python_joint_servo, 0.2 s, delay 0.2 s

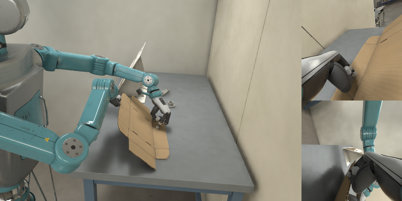R joints 69 0 -66 96 55 -56 -30, 440 201 133, 43 34 -83, -28 93 24, 0, tips 21 45 80, 17 49 125, 6 44 74. L joints 79 42 -77 66 97 -53 -9, 616 229 16, -19 -20 -96, -86 51 7, 0, tips 21 -44 80, 17 -47 124, 6 -44 74. Torso joints 270. Base. Camera 550 -788 618, 2 91 -42, 100 0 5
right.servo_j([1.205, 0.004, -1.148, 1.681, 0.956, -0.972, -0.525])
right.gripper.move(0.000)
right.move_thumb(0.021, 0.045, 0.080)
right.move_index(0.017, 0.049, 0.125)
right.move_middle(0.006, 0.044, 0.074)
left.servo_j([1.386, 0.726, -1.350, 1.160, 1.698, -0.919, -0.153])
left.gripper.move(0.000)
left.move_thumb(0.021, -0.044, 0.080)
left.move_index(0.017, -0.047, 0.124)
left.move_middle(0.006, -0.044, 0.074)
torso.move(0.270)
base.move(0.000, 0.000, 0.000)

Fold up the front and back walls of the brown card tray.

right.servo_j([1.283, -0.024, -1.098, 1.560, 1.065, -0.978, -0.615])
right.move_thumb(0.021, 0.044, 0.080)
left.servo_j([1.374, 0.717, -1.354, 1.146, 1.700, -0.916, -0.163])
left.move_thumb(0.021, -0.045, 0.081)
left.move_index(0.015, -0.057, 0.127)
